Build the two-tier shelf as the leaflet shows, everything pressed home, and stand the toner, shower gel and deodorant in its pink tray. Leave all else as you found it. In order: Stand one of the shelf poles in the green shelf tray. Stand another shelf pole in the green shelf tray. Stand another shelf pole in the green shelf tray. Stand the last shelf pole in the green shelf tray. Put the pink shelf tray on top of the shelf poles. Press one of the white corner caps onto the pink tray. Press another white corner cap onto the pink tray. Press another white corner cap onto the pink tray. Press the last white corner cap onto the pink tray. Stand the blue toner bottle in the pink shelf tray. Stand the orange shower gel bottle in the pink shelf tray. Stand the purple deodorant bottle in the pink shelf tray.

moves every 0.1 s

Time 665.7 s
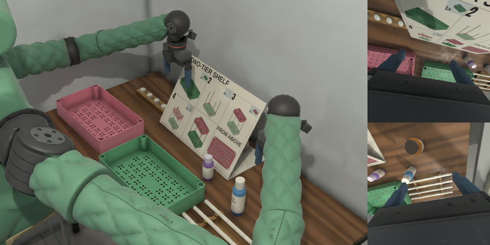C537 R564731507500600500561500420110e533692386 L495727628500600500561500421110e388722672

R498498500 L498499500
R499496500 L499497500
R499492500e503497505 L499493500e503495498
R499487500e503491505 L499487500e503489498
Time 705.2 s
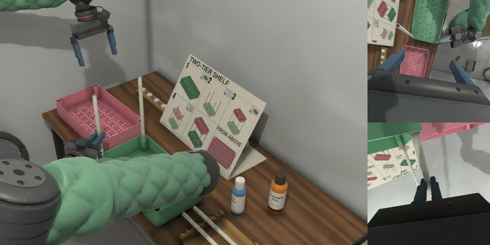C537 R432747576541499591409499541012e508694468 L433689596519595477423500437110e298641588

hold
hold
hold
R500498498500500500520
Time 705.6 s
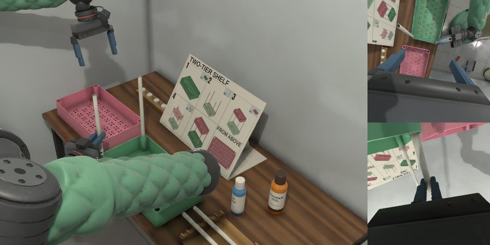C537 R432747576541500591409499541012e508694468 L433689596519595477423500437110e298641588

hold
hold
R500499499
R498499494
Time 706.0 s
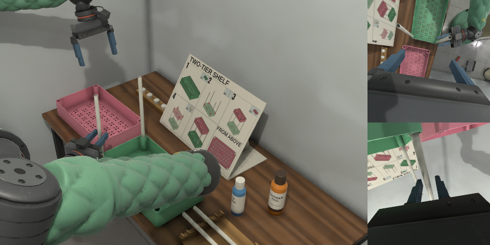C537 R432747576541500591409500541032e508694467 L433689596519595477423500437110e298641588

R492499482
R492498469499500502500
R501498461498499508500e517505482
R514497462496499513500e529501474
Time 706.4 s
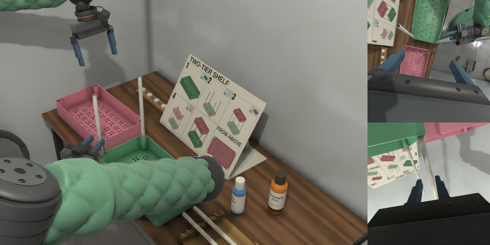C537 R430747565540503591409496540032e512696463 L432689596519595477423500437110e298641588

R526497469495498517500e536497468
R532497476494498518500e538494465
R534498479494498519500e538492463
R533497479493498519500e537491461
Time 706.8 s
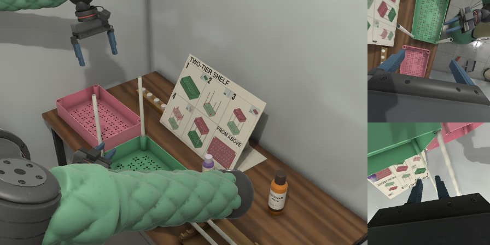C537 R442747555535521591411476539032e528694448 L433689596519595477423500437110e298641588

R532497478493498519500e536488460
R533496478494498519500e535485459
R533497478494498519500
R533497478493499519500
